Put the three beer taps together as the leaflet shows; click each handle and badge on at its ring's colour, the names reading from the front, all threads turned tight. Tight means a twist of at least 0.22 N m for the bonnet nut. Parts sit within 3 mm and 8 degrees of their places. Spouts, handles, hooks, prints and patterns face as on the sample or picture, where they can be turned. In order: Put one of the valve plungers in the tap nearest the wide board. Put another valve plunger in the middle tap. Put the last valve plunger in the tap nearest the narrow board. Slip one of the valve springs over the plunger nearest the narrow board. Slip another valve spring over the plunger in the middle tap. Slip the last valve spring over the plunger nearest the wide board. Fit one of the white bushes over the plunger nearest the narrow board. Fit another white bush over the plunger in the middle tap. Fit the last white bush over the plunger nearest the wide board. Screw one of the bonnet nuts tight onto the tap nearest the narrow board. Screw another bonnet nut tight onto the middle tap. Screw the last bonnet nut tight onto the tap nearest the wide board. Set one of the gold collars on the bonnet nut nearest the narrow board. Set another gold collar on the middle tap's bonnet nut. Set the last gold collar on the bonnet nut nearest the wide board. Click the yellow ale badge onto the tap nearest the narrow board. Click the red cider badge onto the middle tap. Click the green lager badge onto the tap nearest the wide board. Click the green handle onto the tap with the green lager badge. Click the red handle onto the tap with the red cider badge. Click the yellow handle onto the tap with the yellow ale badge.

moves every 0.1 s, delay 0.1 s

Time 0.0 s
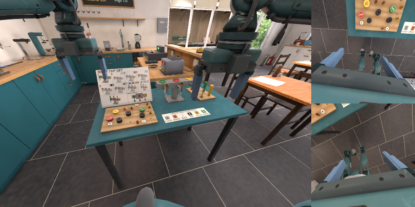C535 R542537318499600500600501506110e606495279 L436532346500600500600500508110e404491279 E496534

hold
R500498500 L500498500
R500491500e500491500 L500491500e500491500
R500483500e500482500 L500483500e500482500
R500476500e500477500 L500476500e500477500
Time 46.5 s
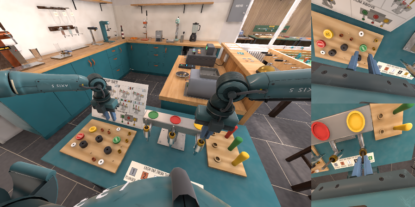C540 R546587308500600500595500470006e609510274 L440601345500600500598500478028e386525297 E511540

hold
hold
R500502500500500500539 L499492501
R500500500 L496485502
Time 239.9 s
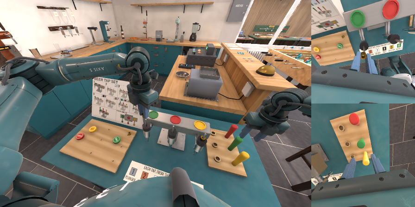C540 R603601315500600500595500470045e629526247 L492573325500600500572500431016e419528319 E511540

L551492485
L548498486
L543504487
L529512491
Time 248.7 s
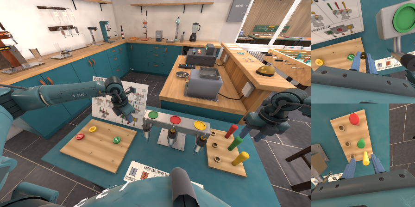C540 R603601315500600500595500470045e629526247 L467597341508599509572500430016e394540306 E511540

L528464481
L531465479
L532467479
L529474480
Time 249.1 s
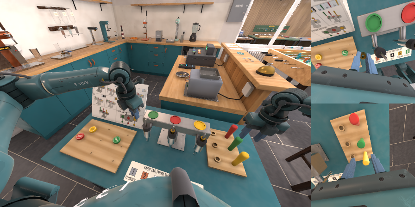C540 R603601315500600500595500470045e629526247 L479581333508599509572500430016e403534313 E511540

L524481483
L516494489
L509503495e506496503
L503506498e503499501
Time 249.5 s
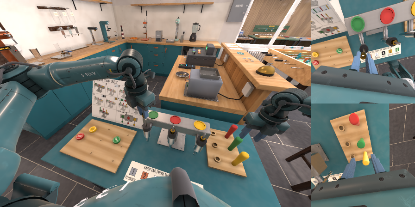C540 R603601315500600500595500470045e629526248 L488575326508599509572500430016e410531316 E511540

hold
hold
L500500500
L500501500
L500504500
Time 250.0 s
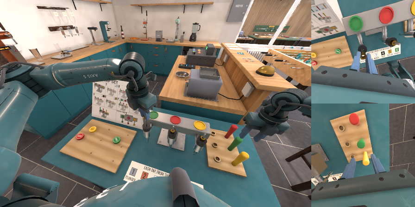C540 R603601315500600500595500470045e629526247 L489576326509599509572500430016e410532316 E511540

L500507501
L500507501
L500505500
L500505500
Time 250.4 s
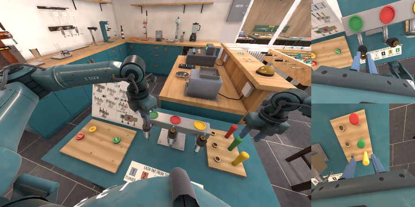C540 R603601315500600500595500470045e629526247 L488579326508599509572500430016e409533316 E511540

L500507500
hold
hold
hold
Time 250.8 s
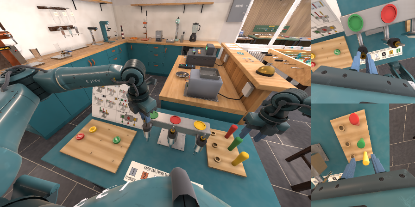C540 R603601315500600500595500470045e629526247 L489581326509599509572500430016e409534316 E511540

L500512500
L500522500
L500523500
L500515500
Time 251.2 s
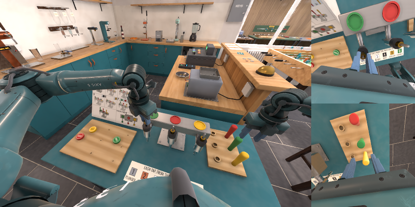C540 R603601315500600500595500470045e629526247 L489587326508599509572500430016e409537316 E511540

L500508499
hold
hold
L500502500499500500511
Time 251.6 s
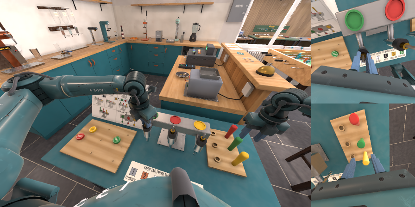C540 R603601315500600500595500470045e629526248 L488590327508599509572500430016e409538316 E511540

hold
hold
hold
L500493500
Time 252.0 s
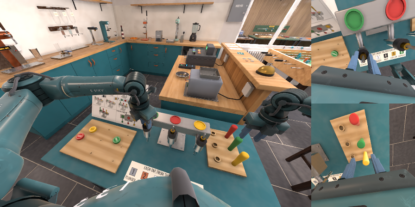C540 R603601315500600500595500470045e629526247 L488590326508599508572500430027e409539316 E511540

L500481500500499500500
L495473502500497500500
L488472504500496500500
L476479507500495500529
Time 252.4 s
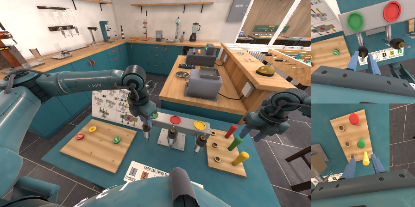C540 R603601315500600500595500470045e629526247 L487582327508599509574500432027e407534315 E511540

L465492511500493500500
L457505514500491500500
L453515515500489500500
L453521514500488501500e468505472
